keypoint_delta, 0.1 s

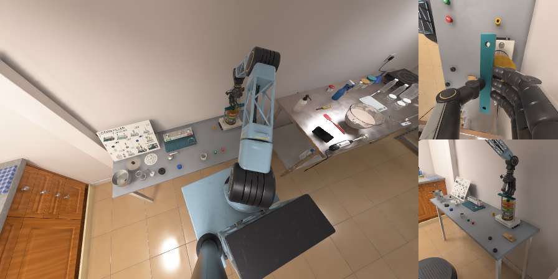R 233 902 921, 4 99 -13, -32 14 94, 9, tips 0 -17 174, 30 16 177, 0 15 177, -30 15 177. Camera 1201, 0 85 52, 100 0 0

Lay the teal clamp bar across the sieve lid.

R495499516504494486510495467t500513494i500496499m500495498r500496499
